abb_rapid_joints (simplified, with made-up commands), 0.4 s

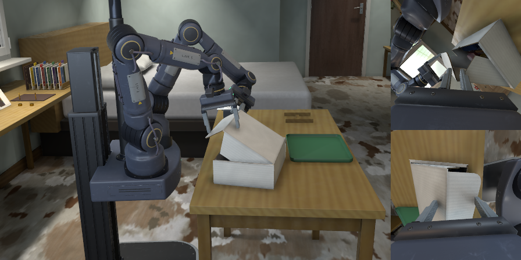R joints -48 -3 -24 121 -28 64 -46, 339 -174 178, 18 -2 -98, -97 14 -18, 91. L joints -34 38 -44 103 65 92 -97, 401 19 178, -26 -90 -36, 79 2 -62, 20. Torso joints 379. Base. Camera 256 -1703 643, -1 96 -30, 100 0 -4
T_ROB_R: MoveAbsJ [-48.4,-3.4,-23.5,120.5,-27.9,64.5,-46.2], v10, fine, tool0;
T_ROB_R: g_MoveTo 91.0;
T_ROB_L: MoveAbsJ [-33.6,37.6,-44.2,103.0,65.5,92.1,-97.1], v10, fine, tool0;
T_ROB_L: g_MoveTo 19.6;
Set_torso [379.2];
Set_base [0.0,0.0,0.0];

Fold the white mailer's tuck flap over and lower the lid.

T_ROB_R: MoveAbsJ [-48.4,-3.4,-23.6,120.8,-27.9,64.3,-46.3], v10, fine, tool0;
T_ROB_R: g_MoveTo 90.5;
T_ROB_L: MoveAbsJ [-38.4,41.0,-45.7,89.7,58.7,89.0,-95.1], v150, fine, tool0;
T_ROB_L: g_MoveTo 0.0;
Set_base [0.0,0.1,0.0];
